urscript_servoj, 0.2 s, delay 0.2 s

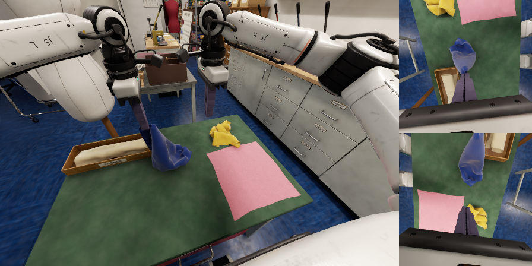R joints 103 32 -86 80 -82 102 -40, 526 -177 1022, 3 -1 -100, 100 -1 3, 1. L joints 107 13 -94 69 -75 94 147, 531 49 1013, 3 -1 -100, -100 0 -3, 2. Torso joints 324. Base. Head -17 43. Camera 149 -25 1298, 70 -22 -68, -30 -95 0
servoj([1.8032, 0.5533, -1.5041, 1.4041, -1.4313, 1.7763, -0.6902]) # right
rq_move(253) # right
servoj([1.8729, 0.2189, -1.6490, 1.2058, -1.3137, 1.6438, 2.5572]) # left
rq_move(251) # left
set_torso([0.324])
set_base([0.000, 0.000, 0.0000])
set_head([-0.3012, 0.7518])

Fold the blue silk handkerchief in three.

rq_move(244) # right
rq_move(255) # left
set_base([0.000, 0.000, 0.0002])
